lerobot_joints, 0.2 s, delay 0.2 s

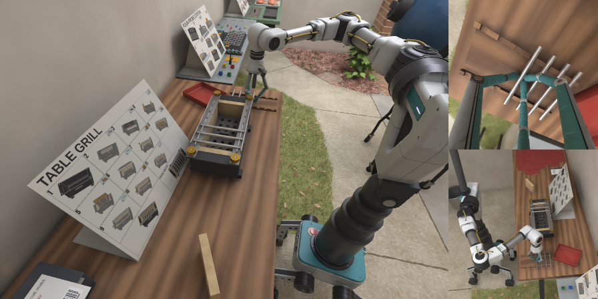R joints 97 67 -95 114 90 -87 39, 542 -356 876, 0 1 -100, 99 14 0, 9, tips 0 -18 199, 7 5 199, -6 5 199. Torso joints 296. Base. Camera 362 583 1462, 22 -68 -70, -94 -34 3
{"j1.pos": 96.6, "j2.pos": 67.1, "j3.pos": -94.5, "j4.pos": 113.8, "j5.pos": 89.7, "j6.pos": -87.0, "j7.pos": 38.7, "grip.pos": 5, "thumb_x.pos": 0.0, "thumb_y.pos": -17.5, "thumb_z.pos": 199.1, "index_x.pos": 6.6, "index_y.pos": 4.6, "index_z.pos": 199.2, "middle_x.pos": -6.1, "middle_y.pos": 4.5, "middle_z.pos": 199.4, "t1.pos": 295.8, "forward.pos": 0.0, "left.pos": 0.0, "turn_left.pos": 0.0}

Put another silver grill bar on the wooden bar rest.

{"j1.pos": 96.8, "j2.pos": 67.1, "j3.pos": -94.4, "j4.pos": 113.8, "j5.pos": 89.8, "j6.pos": -87.2, "j7.pos": 38.8, "grip.pos": 15, "thumb_x.pos": 0.0, "thumb_y.pos": -21.5, "thumb_z.pos": 199.6, "index_x.pos": 15.3, "index_y.pos": 8.9, "index_z.pos": 199.2, "middle_x.pos": -16.4, "middle_y.pos": 10.0, "middle_z.pos": 199.4, "t1.pos": 295.8, "forward.pos": 0.0, "left.pos": 0.0, "turn_left.pos": 0.0}
